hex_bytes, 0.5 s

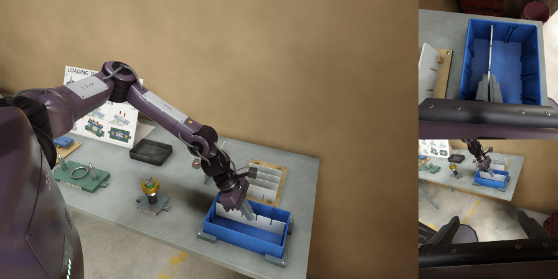R 111 418 47, -4 57 82, 100 0 5, 110. L 126 686 559, 52 83 -21, -37 0 -93, 1. Base. Camera 735, 0 58 81, 100 0 0

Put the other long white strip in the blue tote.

7FF80180080080080000080E7FC7ED800800800CBF800800800
